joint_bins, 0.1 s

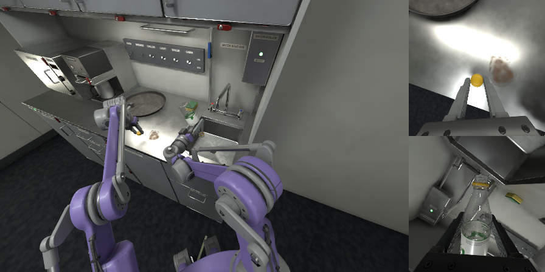R joints -19 19 128 -96 65 69, 562 -195 141, 70 -72 0, 62 61 -49, 58. L joints -2 46 78 5 67 160, 701 128 52, 26 -9 -96, -36 -93 0, 30. Torso joints 282. Camera 32 -29 638, 63 -25 -74, -37 -93 0

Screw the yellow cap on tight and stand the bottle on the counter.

126 132 125 128 129 100 170 128 127 128 128 128 128 0 128
